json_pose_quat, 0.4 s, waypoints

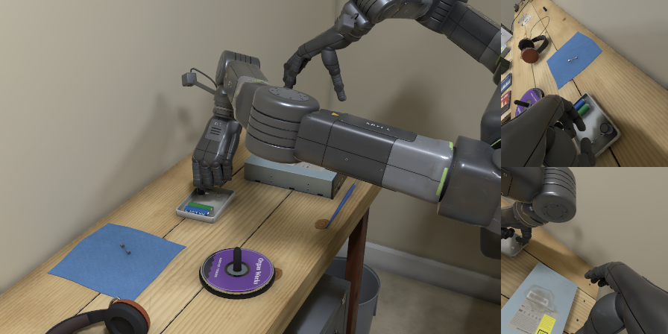R 479 -110 179, 0 0 -100, 100 0 0, 96, tips 15 -12 123, 21 106 124, 4 106 125, -13 107 122, -28 104 102. L 594 101 36, -1 -19 -98, -2 -98 19, 4, tips 18 -33 106, 18 -60 108, 6 -44 74, -10 -40 66, -22 -39 60. Camera 29 1051 664, 40 -79 -47, -89 -46 1
{"right": {"position": [0.479, -0.110, 0.179], "rotation": [0.001, -0.708, -0.707, 0.001], "gripper": 0.096, "thumb": [0.015, -0.012, 0.123], "index": [0.021, 0.106, 0.124], "middle": [0.004, 0.106, 0.125], "ring": [-0.013, 0.107, 0.122], "little": [-0.028, 0.104, 0.102]}, "left": {"position": [0.594, 0.101, 0.036], "rotation": [0.093, 0.996, -0.012, -0.002], "gripper": 0.004, "thumb": [0.018, -0.033, 0.106], "index": [0.018, -0.060, 0.108], "middle": [0.006, -0.044, 0.074], "ring": [-0.010, -0.040, 0.066], "little": [-0.022, -0.039, 0.060]}}

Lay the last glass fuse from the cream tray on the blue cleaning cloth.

{"right": {"rotation": [0.000, -0.707, -0.707, 0.001]}, "left": {"position": [0.597, 0.095, 0.003], "rotation": [0.097, 0.995, -0.012, -0.003], "little": [-0.021, -0.039, 0.059]}}
